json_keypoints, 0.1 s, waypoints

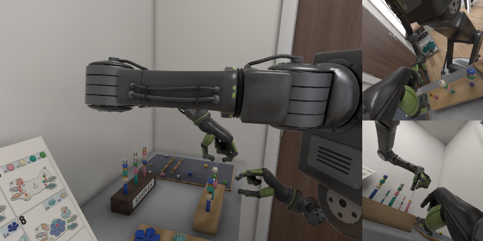R 315 137 60, 41 87 -26, 27 16 95, 15, tips 15 26 125, 15 68 125, 7 43 74, -10 40 66, -22 39 60. L 329 214 135, 0 0 -100, 35 94 0, 11, tips 18 -28 107, 18 -65 108, 6 -43 69, -10 -42 60, -21 -39 54. Base. Camera -271 478 404, 95 -23 -21, -22 -97 3
{"right": {"points": [266.0, 32.4, 91.3, 310.7, 134.5, 43.6, 320.1, 139.9, 76.7], "thumb": [14.6, 25.8, 124.7], "index": [15.2, 67.7, 125.5], "middle": [6.6, 43.4, 74.0], "ring": [-10.0, 39.8, 65.9], "little": [-21.5, 39.3, 59.6]}, "left": {"points": [329.6, 214.1, 255.1, 334.6, 228.8, 135.2, 323.8, 200.0, 135.1], "thumb": [17.9, -28.4, 106.7], "index": [18.0, -65.1, 108.1], "middle": [6.3, -43.3, 69.3], "ring": [-10.3, -41.6, 59.6], "little": [-21.2, -39.4, 54.4]}, "base": [0.0, 0.0, 0.000]}

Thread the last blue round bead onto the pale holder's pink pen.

{"right": {"points": [264.8, 32.5, 91.6, 310.7, 134.0, 43.8, 320.1, 139.3, 76.6], "thumb": [14.7, 25.7, 124.7], "index": [15.1, 68.5, 126.0], "ring": [-10.0, 39.8, 66.0], "little": [-21.3, 39.3, 59.7]}, "left": {"points": [329.2, 213.8, 257.5, 334.1, 228.4, 137.5, 323.4, 199.9, 137.5], "thumb": [18.0, -28.6, 106.0], "index": [17.9, -65.7, 108.1], "middle": [6.3, -43.4, 73.8], "ring": [-10.3, -40.3, 65.5], "little": [-21.2, -39.4, 58.9]}, "base": [0.3, -0.2, 0.000]}
